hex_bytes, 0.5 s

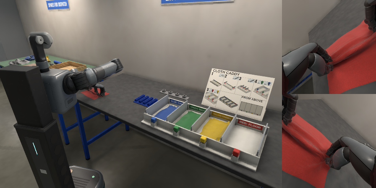R -406 712 1529, 0 100 0, 68 0 73, 1, tips 18 41 121, 25 59 123, 6 56 124, -13 55 121. L -539 712 1663, 1 100 1, -69 1 -72, 2, tips 17 -37 122, 24 -55 125, 6 -57 124, -13 -52 121. Base. Camera 728, -2 43 90, 100 4 0

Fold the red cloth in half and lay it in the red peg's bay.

7FD8007F8800800800FFF8048317EF7FE7E77FA8007EF8038047EF7FD8017FC7F3800800800FFF8017C17F67F88317EE8008227F8803813800800800800
